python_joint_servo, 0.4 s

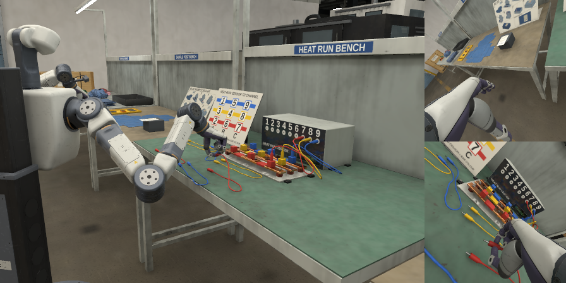R joints -38 43 72 126 43 -93 22, 257 -634 879, -3 -14 -99, 69 -72 8, 0, tips 18 35 106, 19 57 107, 7 45 63, -10 41 57, -22 42 51. L joints 88 36 -65 105 60 -97 60, 582 128 1003, 0 0 -100, -100 0 0, 96, tips 15 12 123, 21 -106 124, 4 -106 125, -13 -107 122, -28 -104 102. Torso joints 569. Base. Camera -1006 -824 1252, 96 16 -23, 16 -99 0
right.servo_j([-0.662, 0.747, 1.257, 2.200, 0.744, -1.619, 0.387])
right.gripper.move(0.000)
right.move_thumb(0.018, 0.035, 0.106)
right.move_index(0.019, 0.057, 0.107)
right.move_middle(0.007, 0.045, 0.063)
right.move_ring(-0.010, 0.041, 0.057)
right.move_little(-0.022, 0.042, 0.051)
left.servo_j([1.537, 0.627, -1.133, 1.827, 1.050, -1.697, 1.046])
left.gripper.move(0.096)
left.move_thumb(0.015, 0.012, 0.123)
left.move_index(0.021, -0.106, 0.124)
left.move_middle(0.004, -0.106, 0.125)
left.move_ring(-0.013, -0.107, 0.122)
left.move_little(-0.028, -0.104, 0.102)
torso.move(0.569)
base.move(0.000, 0.000, 0.000)

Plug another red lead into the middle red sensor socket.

right.servo_j([-0.777, 0.981, 1.137, 2.080, 0.508, -1.494, 0.196])
right.move_thumb(0.018, 0.040, 0.104)
right.move_index(0.019, 0.052, 0.105)
right.move_middle(0.007, 0.044, 0.064)
right.move_ring(-0.010, 0.042, 0.056)
left.servo_j([1.536, 0.627, -1.133, 1.828, 1.050, -1.696, 1.046])
